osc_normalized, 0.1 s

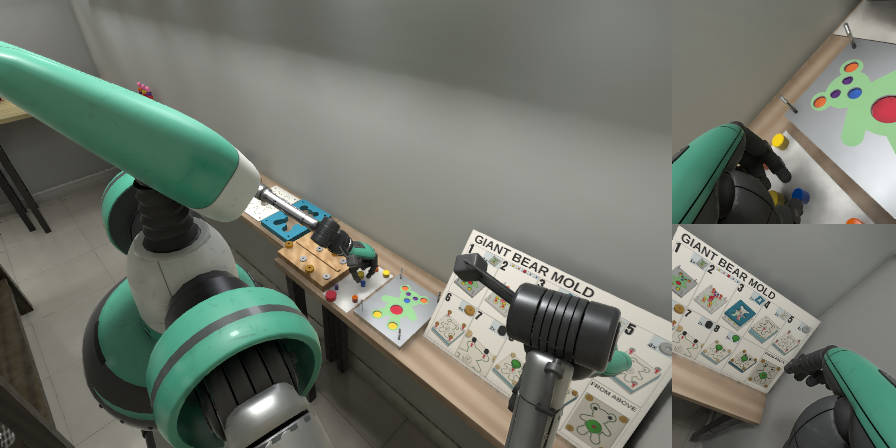R 338 -400 369, 0 0 -100, 100 0 0, 96, tips 15 -12 123, 21 106 124, 4 106 125, -13 107 122, -28 104 102. L 458 132 40, 0 0 -100, -100 10 0, 8, tips 16 -30 123, 16 -63 124, 6 -43 74, -10 -40 65, -21 -39 59. Base. Camera -12 -479 810, 42 68 -60, 83 -55 -3

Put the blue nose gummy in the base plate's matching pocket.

[0.000, 0.000, 0.000, 0.000, 0.000, 0.000, -1.00, 0.000, 0.000, 0.000, 0.000, 0.000, 0.000, 0.000, 0.000, 0.000, 0.000, 0.000, 0.000, 0.000, 0.000, 0.000, 0.000, 0.000, 0.000, 0.000, 0.000, 0.000, 0.72, 0.000, 0.000, 0.000, 0.000, 0.000, 0.000, 0.000, 0.000, 0.000, 0.000, 0.000, 0.000, 0.000, 0.000, 0.000, 0.000, 0.000, 0.000]
